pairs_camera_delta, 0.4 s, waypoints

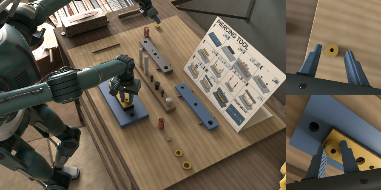R -67 21 1268, 1 65 76, -96 -22 19, 25. L 73 -419 1657, 45 39 80, 46 67 -58, 42. Base. Camera 1065, -1 -65 -76

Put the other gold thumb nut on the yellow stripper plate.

R: position x=+1 y=+0 z=-1 rotation rx=+0.0 ry=+0.3 rz=-0.4 grip=+15 | L: position x=+0 y=+0 z=+0 | base forward=+0 left=+0 turn_left=+0.0
